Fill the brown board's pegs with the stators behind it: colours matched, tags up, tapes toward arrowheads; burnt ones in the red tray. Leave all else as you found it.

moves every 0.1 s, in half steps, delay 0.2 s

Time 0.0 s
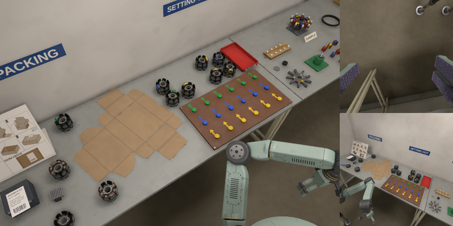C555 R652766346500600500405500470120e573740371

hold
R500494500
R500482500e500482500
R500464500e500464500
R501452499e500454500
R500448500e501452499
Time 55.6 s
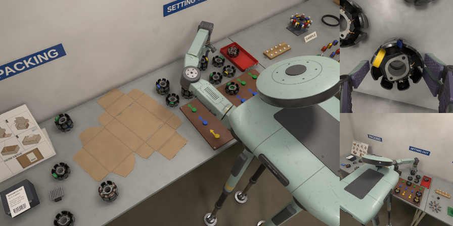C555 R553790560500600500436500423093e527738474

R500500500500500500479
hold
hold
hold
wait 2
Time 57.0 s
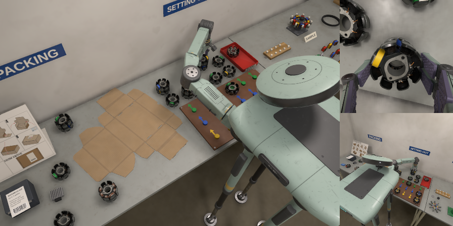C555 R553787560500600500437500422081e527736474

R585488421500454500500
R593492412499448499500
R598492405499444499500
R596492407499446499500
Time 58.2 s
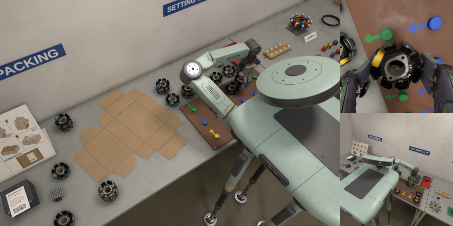C555 R608782508499600501539501408081e527722468

R596504412500446497500e567502554
R592506414499448499500e576514560
R578506425499456499500e574508550
R556506448499470499500e557496530
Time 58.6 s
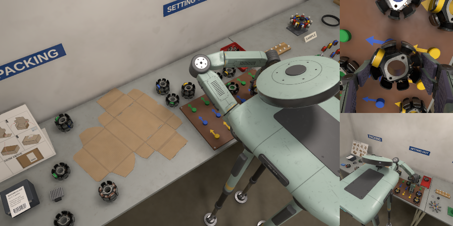C555 R629783488499600501573501431081e539721479

R531502471499482499500
R511500489
hold
hold
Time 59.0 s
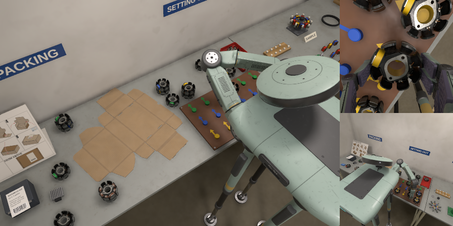C555 R642785476500600500587500451081e552721486

R500518500
R501536499
R501540499
R501532499
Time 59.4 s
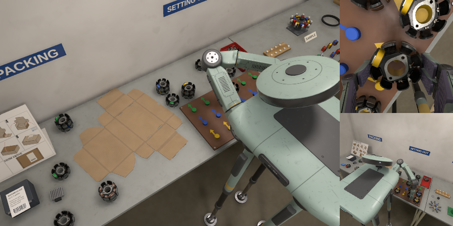C555 R642786476500600500587500451081e552722487

R500526500
R500518500
hold
hold
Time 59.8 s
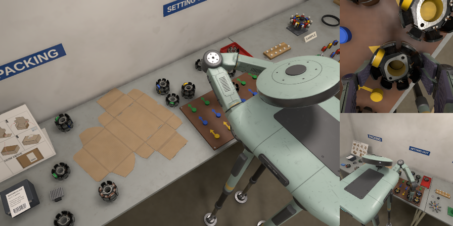C555 R642795476500600500587500451081e553725488

R500502500500500500512
hold
R500502500
hold
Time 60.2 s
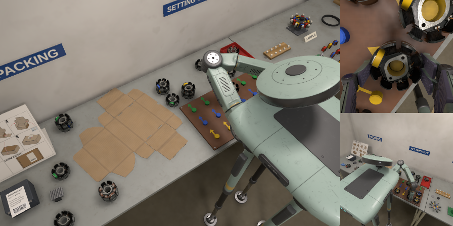C555 R642795476500600500587500451085e553725488

R500498500
R500480500
R497462500
R493446496
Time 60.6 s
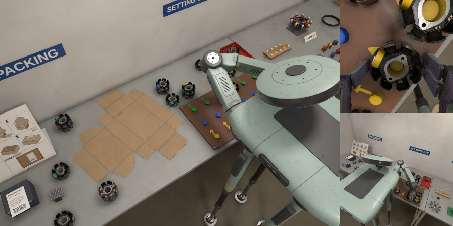C555 R642795476500600500587500451093e553724488

R484438490
R459450477e460488472
R437470467e437502464
R435486484
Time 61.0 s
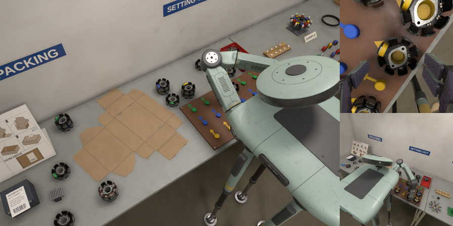C555 R639783474500600500587500451093e548720483

R441492509
R440494528499498501500
R430496535
R410496538
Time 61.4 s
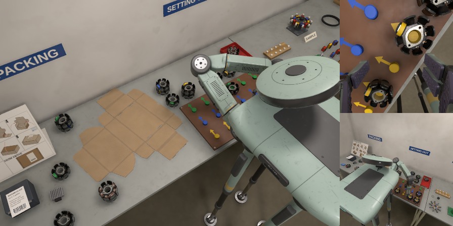C555 R627780472500600500587500451093e537722477

R390496538501498501500
R358496532e399558388
R329496518e396574357
R305496492
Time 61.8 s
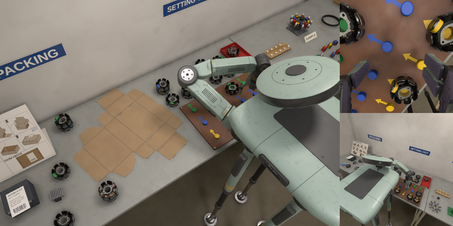C555 R605779481500600500588500452093e514733457

R294498465499498501500
R308498436
R328498408
R340498389e518552295
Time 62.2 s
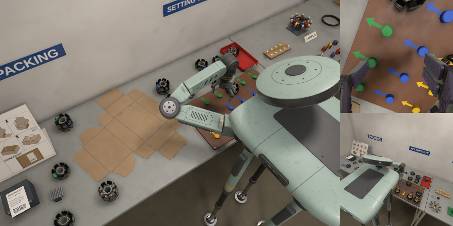C555 R563778477502600500588499453093e499751415

R359498369e549518286
R386498356499498504500e578496288
R407498354e599486309
R427498371e605470343
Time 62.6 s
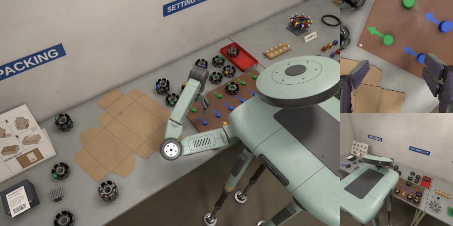C555 R530777452501600501588499453093e509758369

R448498407
R458500448499498501500
R467502482
R476500496
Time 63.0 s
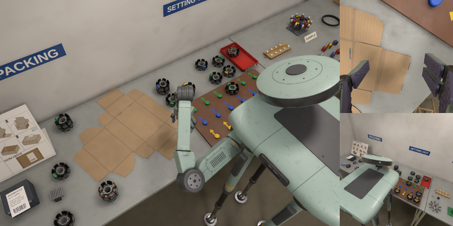C555 R517777429500600501589500454093e524756347

R469500492e541394467
R443500484499498501500e555362458
R412500467e549388475
R379502449e534422491
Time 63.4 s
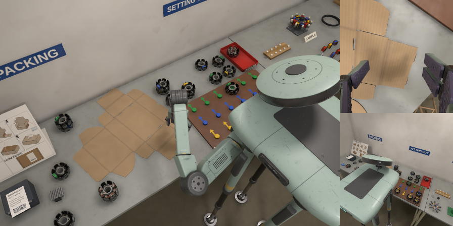C555 R509778425500600499589500455093e531741341

R360502426e516462498
R357500409501498501500e500500500
R371504400e494516500
R385504391
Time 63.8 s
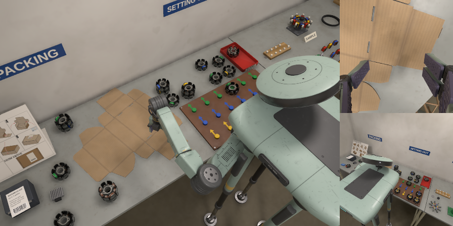C555 R483778412501600500590499455093e535732341

R401504387
R419506388499498501500
R430506388
R445506396
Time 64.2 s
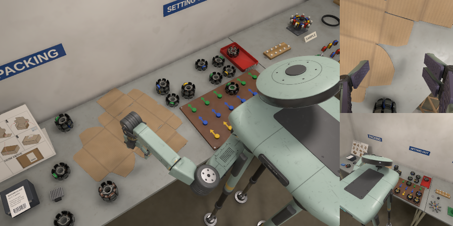C555 R462778392501600501590500456093e534734341

R455506403497498503500
R461504411
R454506419
R433508432499498501500
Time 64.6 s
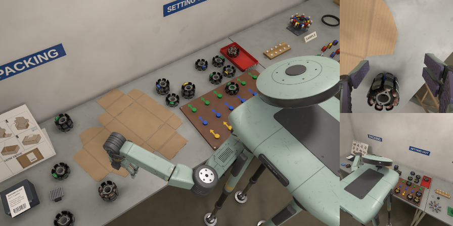C555 R448780367501600500590499457093e532736342

R423508450
R439508468
R462506479
R483502492
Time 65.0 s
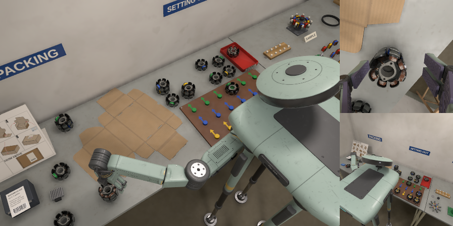C555 R436781354501600501591499458093e524736349

hold
hold
hold
hold
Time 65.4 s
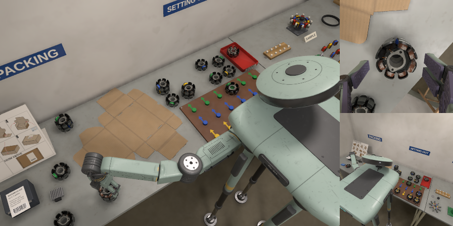C555 R431782351500600500591500458093e520737354

hold
R497500500
hold
hold
hold
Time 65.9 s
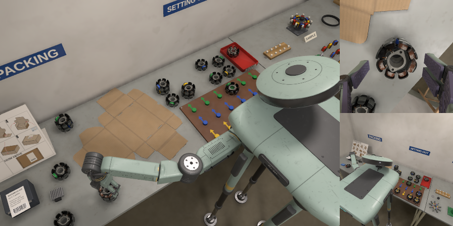C555 R431782351500600500591500458093e520737354

R501520499
R500538497
R500542497
R500532500
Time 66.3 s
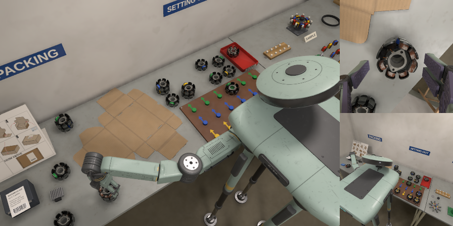C555 R431783351500600500591500458093e520737354

R500518500
R500508500
hold
R500500500
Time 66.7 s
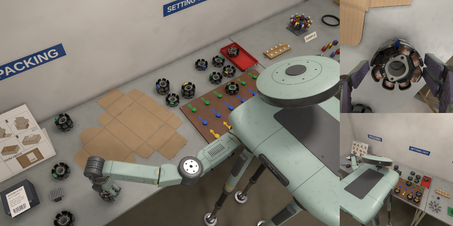C555 R431790351500600500591500458093e521741352

R500498500501500501479
hold
R500500500
hold
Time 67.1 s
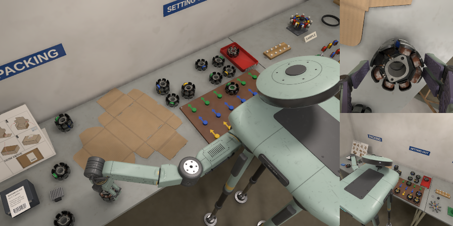C555 R431790351500600500591500458089e521741352

hold
hold
hold
hold
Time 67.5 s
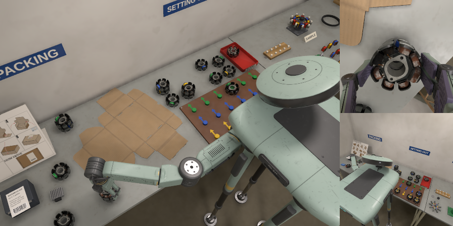C555 R431790351500600500591500458081e521741352

R500498500
R500482500
R501462501
R504448507
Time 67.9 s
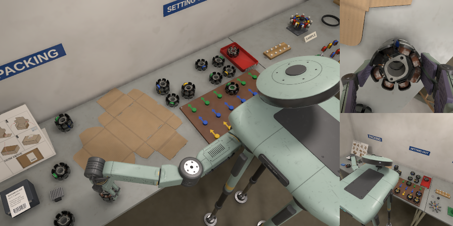C555 R431790351500600500591500458081e521740352

R513446515
R536462540499498499500
R559480566500496500500
R575490584501496499500
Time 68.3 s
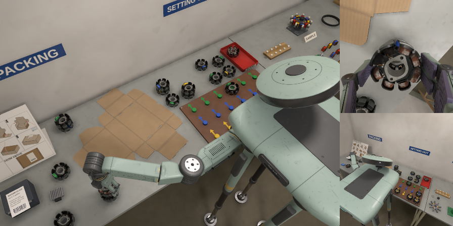C555 R432781353499600500591501458081e522736352

R582494594501496499500
R578496606501496499500
R570496612
R568496614503496497500
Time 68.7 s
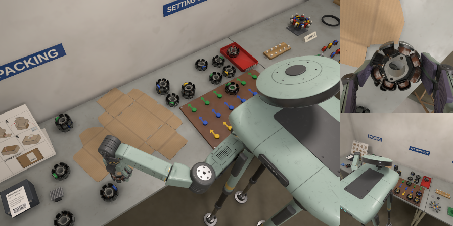C555 R447778370499600499592501461081e532735342

R577496613
R586494609501496499500
R593494602501496499500
R603496595501496499500
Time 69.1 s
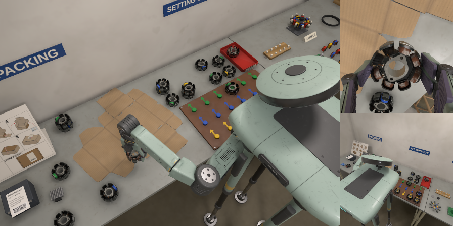C555 R465778396499600500593500464081e535732341

R604496585501496499500
R600496583501496499500
R596496591501496499500
R591496596501496499500
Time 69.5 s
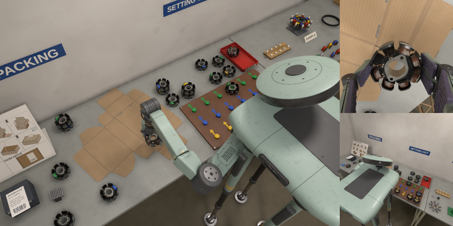C555 R487777416499600499594501467081e535729341

R589496601501496499500
R586496601501496499500
R588496602501496499500
R588496602501496499500e438488584
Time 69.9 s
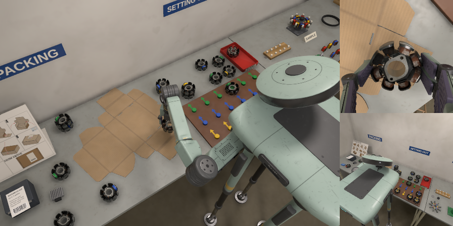C555 R504777434499600499595501469081e530724348

R586498601501496499500e435498593
R588498602503496497500e432508610
R588498602501496499500e440502623
R586498601503496500500e447508632
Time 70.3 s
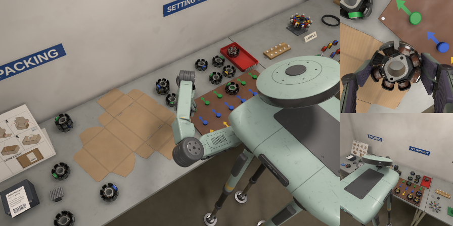C555 R525777458499600499596500473081e514720372

R589498603503496500500e461502643
R588498602501496499500e475500646
R589498601501496499500e487506652
R589498603e502500650
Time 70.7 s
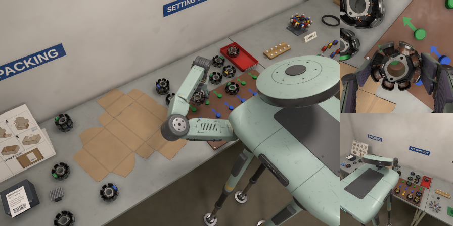C555 R542777477499600499597501476081e506720394

R586500601503496500500e516506644
R586498601503496500500e526516642
R588500599501496499500e539508632
R588500599501496499500
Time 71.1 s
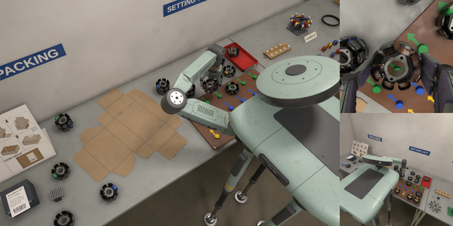C555 R563777501499600499598500479081e508722435

R589500601503496500500
R586500601503496500500
R588500602501496499500
R588498602501496499500
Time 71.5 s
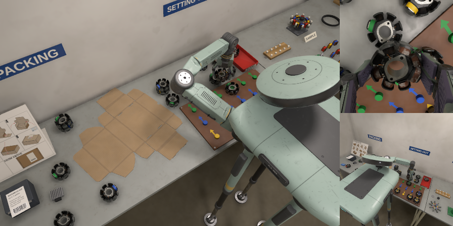C555 R582778523499600499598500482081e522720461

R586500601503496500500
R585502599503496500500
R586508601503496500500
R586524601503496500500
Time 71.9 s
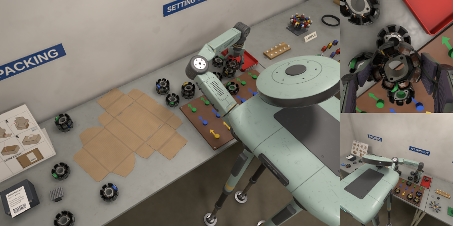C555 R598778541500600499599500485081e537721477

R579536591
R559534568504498499500
R535524545
R514510522
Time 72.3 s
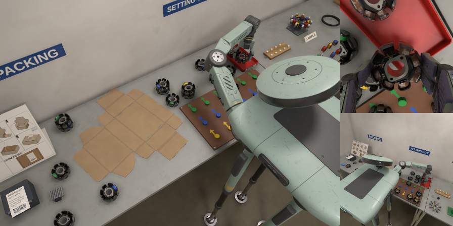C555 R619784564500600498599500487081e565729494

hold
R499498501
hold
R499500501
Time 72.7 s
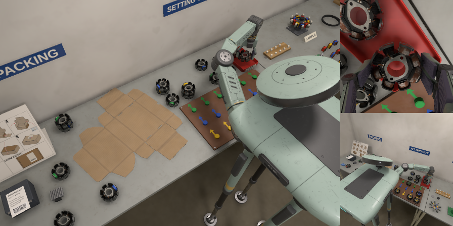C555 R622787568500600500599500488081e568730495

R499516504
R499534504
R497538503
R499532501
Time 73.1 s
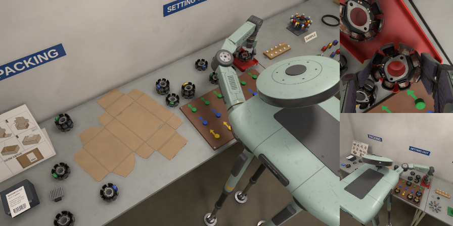C555 R621790568500600500599500488081e568732496

R500522500
R501518499
R500508500
hold
